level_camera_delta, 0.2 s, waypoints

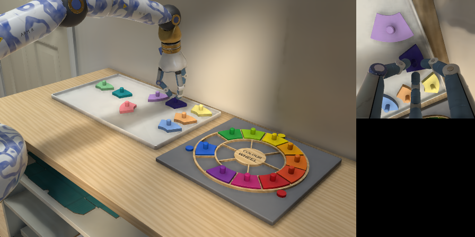R 5 493 1189, 11 99 10, 99 -10 -13, 23, tips 0 -20 146, 17 10 146, -16 10 147. Base. Camera 543, 1 44 90, 100 -3 0

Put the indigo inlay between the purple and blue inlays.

R500512500500500500501t500501500i499499500m500500500 B500500500
